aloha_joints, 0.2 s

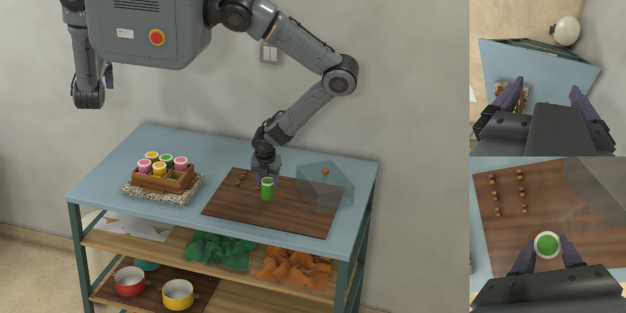R joints 21 60 -100 105 8 -45 -93, 221 -289 108, 31 1 -95, 4 -100 0, 48. L joints -2 3 22 105 14 -105 57, 386 416 277, 1 -1 -100, 100 3 1, 94. Torso joints 772. Base. Camera -1598 -791 1288, 82 28 -50, 32 -95 0
[-0.026, 0.044, 0.379, 1.832, 0.242, -1.829, 0.992, 1.00, 0.366, 1.045, -1.739, 1.839, 0.132, -0.779, -1.623, 0.51, 0.772, 0.000, 0.000, 0.000]

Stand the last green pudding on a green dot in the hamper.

[-0.026, 0.045, 0.379, 1.832, 0.242, -1.829, 0.992, 1.00, 0.392, 1.033, -1.750, 1.955, 0.119, -0.875, -1.717, 0.49, 0.772, 0.000, 0.000, 0.000]
